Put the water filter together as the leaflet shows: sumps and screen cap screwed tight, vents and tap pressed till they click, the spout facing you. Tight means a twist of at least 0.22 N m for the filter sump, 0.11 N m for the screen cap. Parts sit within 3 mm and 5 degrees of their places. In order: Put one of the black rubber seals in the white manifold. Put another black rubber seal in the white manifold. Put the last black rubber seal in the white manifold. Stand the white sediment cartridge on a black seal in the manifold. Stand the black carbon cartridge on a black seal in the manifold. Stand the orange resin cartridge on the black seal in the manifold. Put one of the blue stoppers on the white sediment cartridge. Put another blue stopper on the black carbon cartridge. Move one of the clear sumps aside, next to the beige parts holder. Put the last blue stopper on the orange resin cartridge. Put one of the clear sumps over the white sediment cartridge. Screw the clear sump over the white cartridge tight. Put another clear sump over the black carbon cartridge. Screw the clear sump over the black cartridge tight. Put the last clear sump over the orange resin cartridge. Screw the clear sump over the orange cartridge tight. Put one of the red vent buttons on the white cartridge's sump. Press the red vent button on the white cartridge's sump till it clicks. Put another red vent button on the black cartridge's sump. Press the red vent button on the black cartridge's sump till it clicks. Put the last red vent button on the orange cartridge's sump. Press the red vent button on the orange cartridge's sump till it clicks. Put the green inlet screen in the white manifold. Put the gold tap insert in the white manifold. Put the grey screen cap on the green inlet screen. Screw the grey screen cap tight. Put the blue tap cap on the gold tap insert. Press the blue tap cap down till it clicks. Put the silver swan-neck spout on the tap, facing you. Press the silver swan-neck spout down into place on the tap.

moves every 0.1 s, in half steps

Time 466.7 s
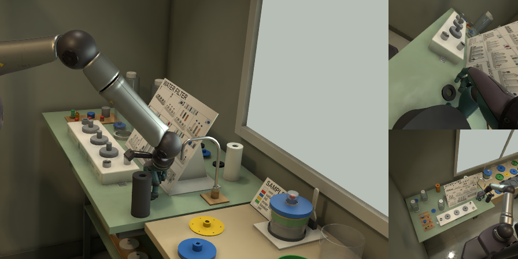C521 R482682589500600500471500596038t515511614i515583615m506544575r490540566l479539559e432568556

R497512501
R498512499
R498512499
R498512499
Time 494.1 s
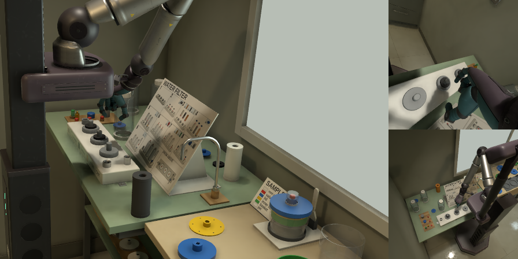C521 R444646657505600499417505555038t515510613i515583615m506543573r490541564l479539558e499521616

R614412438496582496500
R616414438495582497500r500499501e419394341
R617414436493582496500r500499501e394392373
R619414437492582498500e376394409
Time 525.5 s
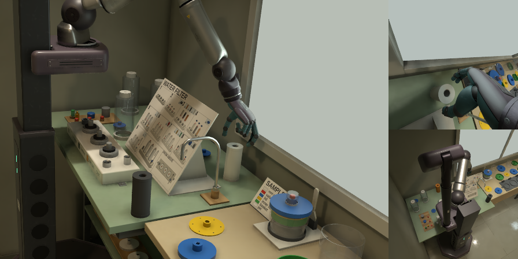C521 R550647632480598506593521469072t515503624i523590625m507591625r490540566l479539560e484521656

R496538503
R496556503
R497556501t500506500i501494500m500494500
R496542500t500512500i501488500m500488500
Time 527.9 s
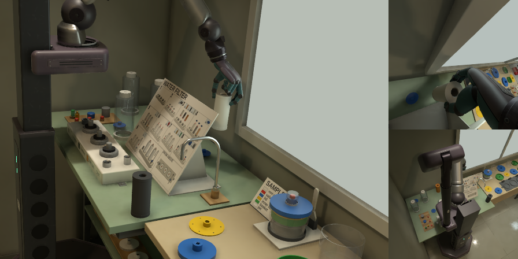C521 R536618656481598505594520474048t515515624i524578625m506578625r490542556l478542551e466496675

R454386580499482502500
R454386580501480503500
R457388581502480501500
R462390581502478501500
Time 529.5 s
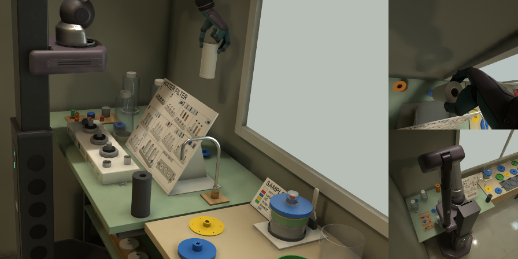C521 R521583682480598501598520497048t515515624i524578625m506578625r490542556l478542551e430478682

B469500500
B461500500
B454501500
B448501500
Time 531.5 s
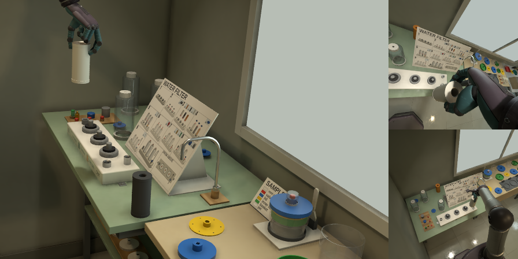C521 R419582631481598501598519497048t515515624i524578625m506578625r490542556l478542551e328478631

B492500500
hold
hold
hold
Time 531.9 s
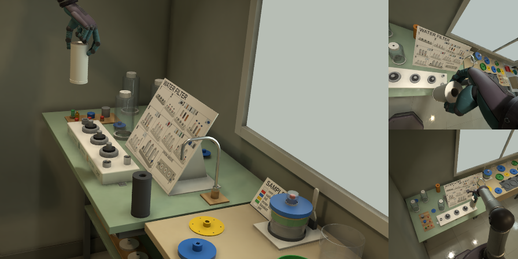C521 R418582631481598501598519497048t515515624i524578625m506578625r490542556l478542551e327478630

hold
hold
R496520527500494500500
R495546558500488500500
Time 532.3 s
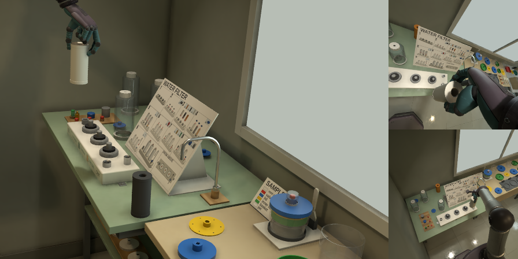C521 R418584633481598501598519498048t515515624i524578625m506578625r490542556l478542551e327478631

R495570591500480500500
R495580605500476500500
R493586613500470500500
R492588614500466500500
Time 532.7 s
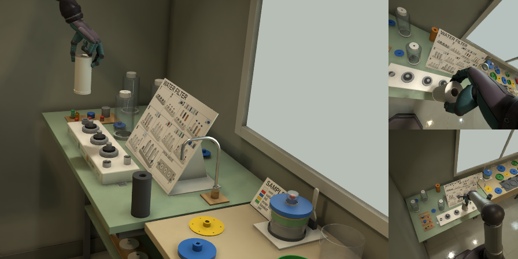C521 R417598651480598497597520513048t515515624i524578625m506578625r490542556l478542551e335482637

R492588614500464500500t501521496i497487498m501489497r500501500
R492588614502462501500
R492588614502462501500
R495588614502464501500
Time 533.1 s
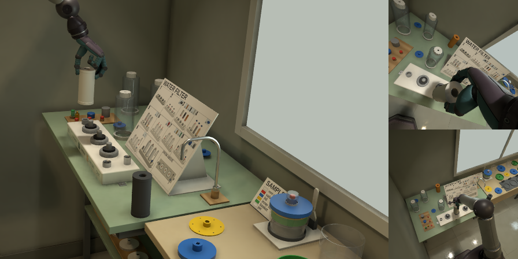C521 R416614671481598493591521535048t514514624i523577625m507578625r490543556l478542551e346490643

R494588611500468500500
R494588602500472500500
R494582580501478498500
R495570551501484498500
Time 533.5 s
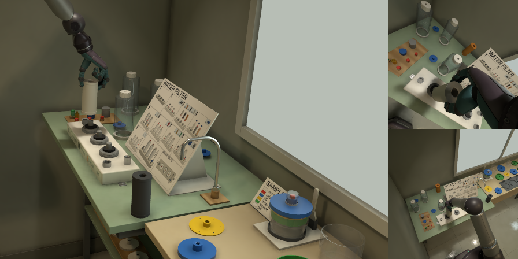C521 R416628687482598489585521548048t514514624i523577625m507578625r490543556l478542551e355501652

R497546523
hold
hold
R499498497
hold
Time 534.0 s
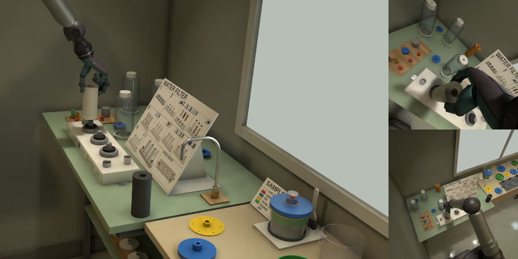C521 R415634690483598489583521551048t514514624i523577625m507578625r490543556l478542551e358505654

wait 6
R500498496
hold
hold
hold
R504498500
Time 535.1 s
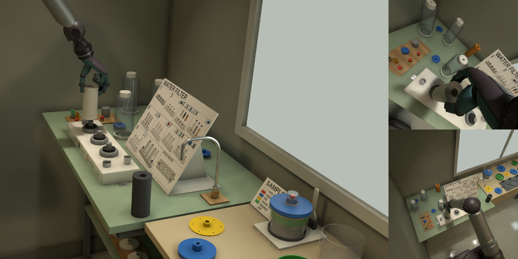C521 R416634690483598489583521551048t514514624i523577625m507578625r490543556l478542551e358505654

R510498503
hold
hold
hold
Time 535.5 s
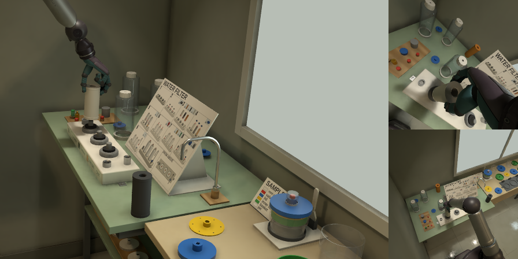C521 R417634691483598489583521551048t514514624i523577625m507578625r490543556l478542551e359506655

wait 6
R498504499502500501500
R497508501
R497510501
R498510499
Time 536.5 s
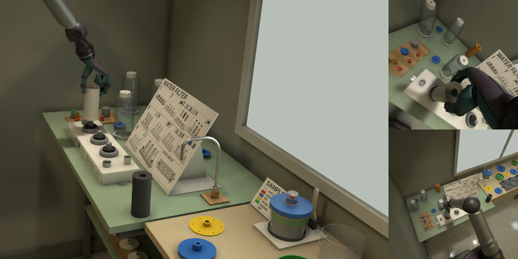C521 R417635691482598489583521552048t514514624i523577625m507578625r490543556l478542551e360507654

R499512497
R499516497
R501522498t502522496i499488498m500489498
R499524497
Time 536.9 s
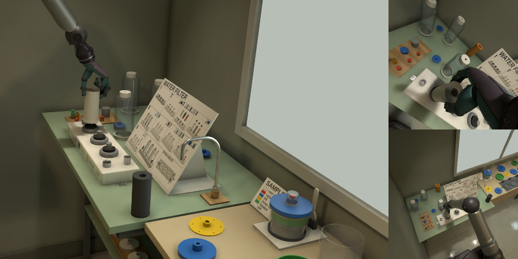C521 R417638691482598489583521552048t514514624i523577625m507578625r490543556l478542551e361509655

R499522497
R499516497
hold
hold
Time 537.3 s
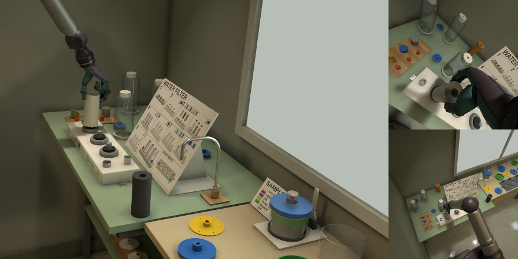C521 R417641691482598490583521552048t514514624i524577625m507577625r490543556l478542551e363511655

hold
Rt501511499i499494500m500495499
R497498496500498500500t500501500i500500501m500499500
R497480496t500498500i500502500m500502500
R497460496500500500500t500497500i500504500m500504500
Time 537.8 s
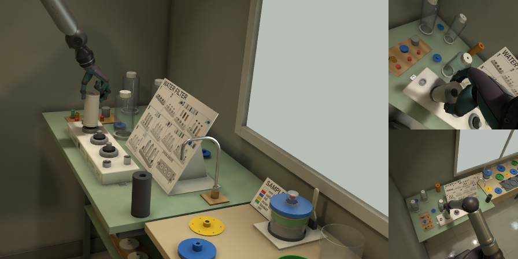C521 R417640691482598489583521552053t514512624i524579626m507579626r490543556l478542551e363511655

R502440492500502500500t500492500i500510499m500510500r500499502l500499501
R510434480500504500500t501499500i500503500m500503500r500500503l500499504
R525448450501508498500t501493500i500508500m500508500r500500504l500499503
R544466417501514498500t501496500r500500504
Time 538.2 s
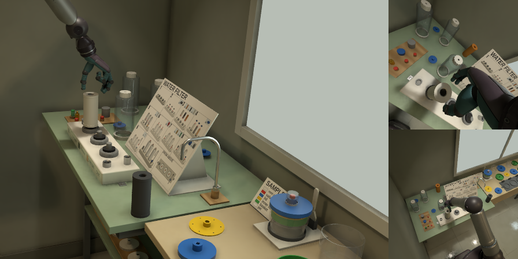C521 R419630686483598490585520550067t515506624i524587626m507587626r490543560l478540554e359504652

R557486386502520496500r500500503l501498503
R566496368502524496500r500497504
R569504358500526496500r500498504l501499503
R568510355500528496500
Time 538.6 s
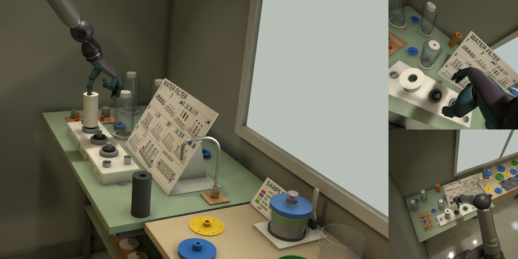C521 R431630664484598493591518537072t515504624i524590626m507590626r490540565l479539558e364503639

R568514355500528496500r500500502l500500502
R566518354500530496500
R566518354501530494500
R566520354501530494500
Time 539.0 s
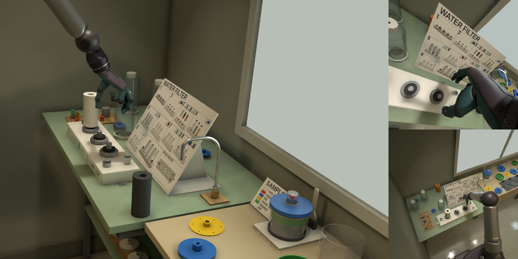C521 R442632642485599496596516522072t515503624i524590626m507590626r490540566l479539559e370507627

R566520354501530494500
R564522355501532494500
R565520356501532494500
R564522355499530493500
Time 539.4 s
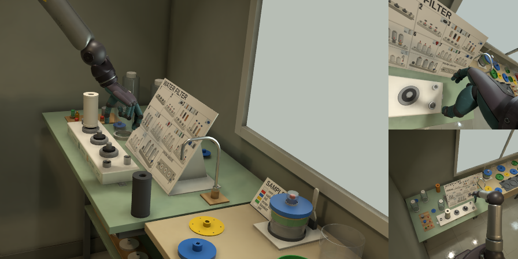C521 R455637614488599499599512502072t515503624i524590626m507590626r490540566l479539559e376514615

R564522355500530491500
R561524356500530491500
R561524356501528489500
R560524358499526488500
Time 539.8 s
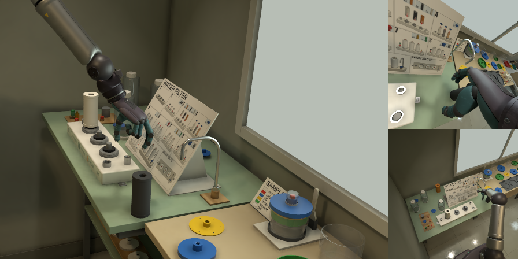C521 R467641589493600501599507484072t515503624i524590626m507590626r490540566l479539559e381524605

R556528361496524489500
R552530369496524489500
R544534390498520490500
R533534416499514493500
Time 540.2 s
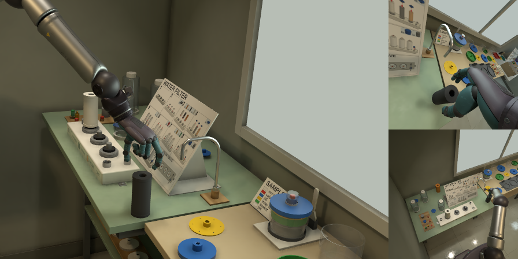C521 R476647567498600501596502471072t515503624i524590626m507590626r490540566l479539559e384538596

R519524449498508495500e508552488
hold
hold
hold
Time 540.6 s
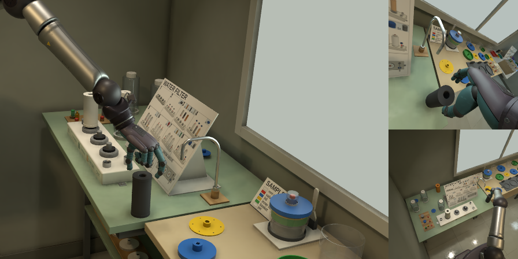C521 R478650562500600500595500469072t515503624i524590626m507590626r490540566l479539559e385545594

hold
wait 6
R496496503
hold
hold
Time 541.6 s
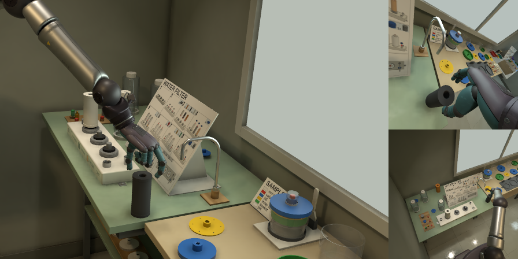C521 R478649562500600500595500469072t515503624i524590626m507590626r490540566l479539559e385544594

R496498503
hold
hold
R496514504
R494530508
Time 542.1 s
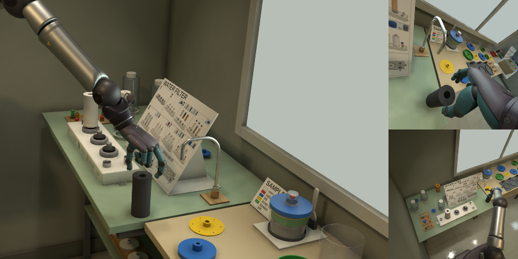C521 R478651563500600500595500469072t515503624i524590626m507590626r490540566l479539559e385545594

R494544508
R496544504t500507500i500495500m500494500
R497534501t500513500i500489500m500488500
R497522501t500512500i500489500m500488500
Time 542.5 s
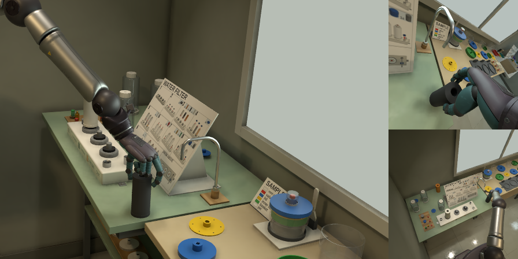C521 R478658564500600500595500469056t515512624i524583626m507582626r490540566l479539559e386550594

Rt500510500i500489500m500489500
R497502501t500502500i500502500m500501499r500500499
Rt500509499i499500499m500498498r500500497l500501498
Rt501518497i499496499m499494497l501500497
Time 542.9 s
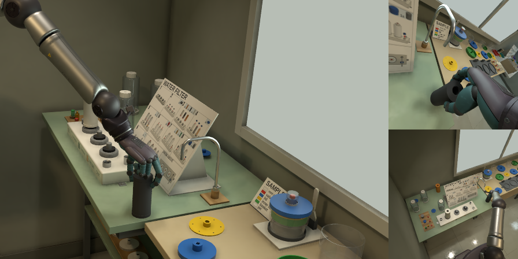C521 R478659564500600500595500469051t515515624i524580625m507580625r490540565l478539559e386551594

Rt501518497i499493499m499492498r500500497l501501497
Rt501521496i500489499m500487498r500500497l501501497
Rm500486498r500500497
R497494501500498500500r500500497l500500498
R497478501500496500500i499490499r500500497l500500498
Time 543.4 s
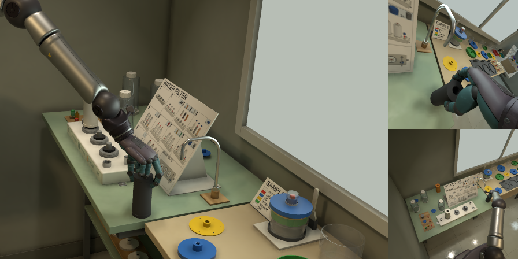C521 R478659564500600500595500469047t515516624i524578625m506579625r490540560l479540554e386551594

R497456501500492500500m500488497l500501498
R497422501500484500500r500501498l500501498
R495398506500474500500
R487390521501466498500
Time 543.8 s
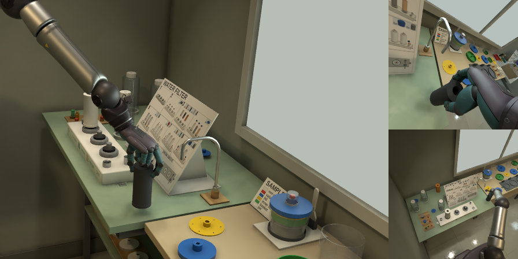C521 R478651564500600500597500475047t515516624i524578625m506579625r490541558l479541552e384543590

R478398540501460498500r499501498l500501499
R462420571500452500500
R451440598500444500500
R439462622502436501500
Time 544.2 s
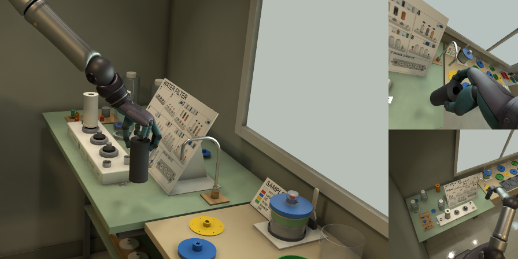C521 R472634574500600500600500505047t515516624i524578625m506579625r490542556l478542551e376528583

R435474631502430501500
R430484635502424501500
R429490637500420500500
R429494637502418501500
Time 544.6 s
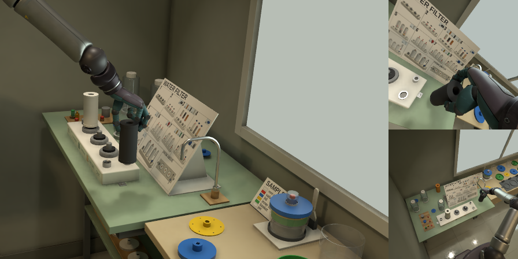C521 R461631597500600499588500547047t515516624i524578625m506579625r490542556l478542551e370523576

R431494638502418501500
R429496637502418501500
R431494638502420501500
R428496639502422501500
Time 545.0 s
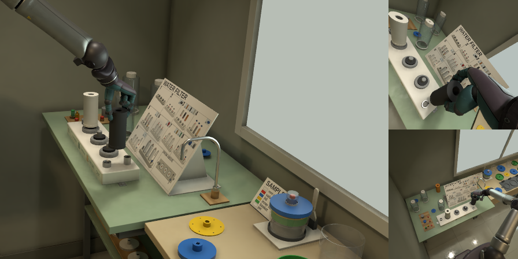C521 R451630618500600499560500580047t515516624i524578625m506579625r490542556l478542551e370525575

R429494637502426501500
R429496637502430501500
R430496635502436501500
R432498631502444501500
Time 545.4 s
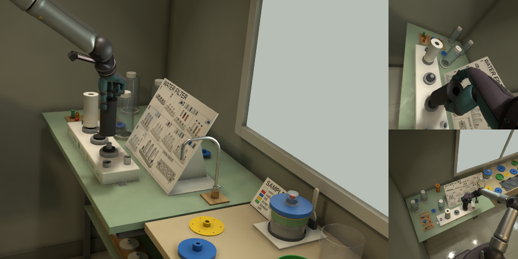C521 R438630644500600500515500599047t515516624i524578625m506579625r490542556l478542551e374527581

R437504621500452500500
R451516594500462500500
R466528563500474500500
R482524531
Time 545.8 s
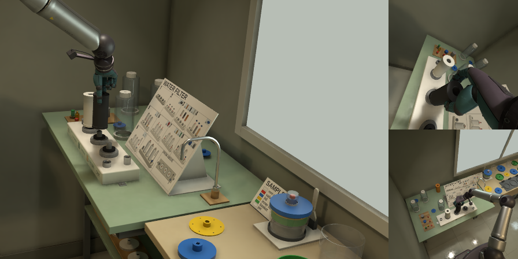C521 R429632662500600500490500600047t515516624i524578625m506579625r490542556l478542551e379530589

hold
hold
hold
hold
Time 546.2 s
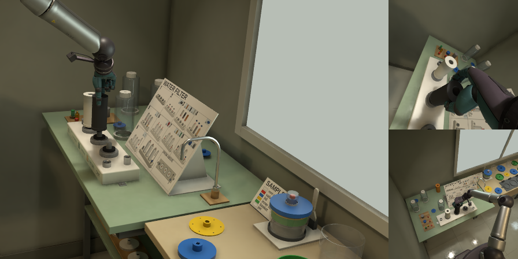C521 R428634664500600500488500599047t515516624i524578625m506579625r490542556l478542551e380531590

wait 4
R499500502
R501504503t502522496m500488498r500501500
R501508503
R499510502500498500500
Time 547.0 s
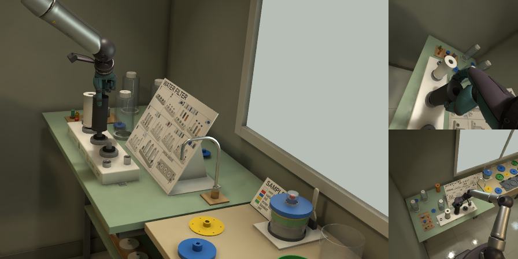C521 R429635664500600500489500599047t515516624i524578625m507579626r490542556l478542551e381532591

R497514501
R496518500
R496522498
R498522499
